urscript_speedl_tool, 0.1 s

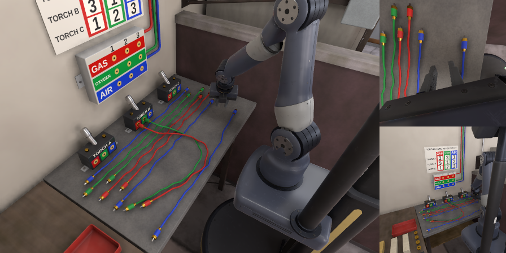R 159 666 853, 5 94 35, 99 0 -15, 28. Base. Camera 748, 2 69 73, 100 -3 0

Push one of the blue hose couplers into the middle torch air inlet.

speedl(in_tool([0.078, 0.158, 0.081, -0.27, -0.05, 0.68]), a=5)
rq_move(191)
set_base([0.000, 0.000, 0.00])
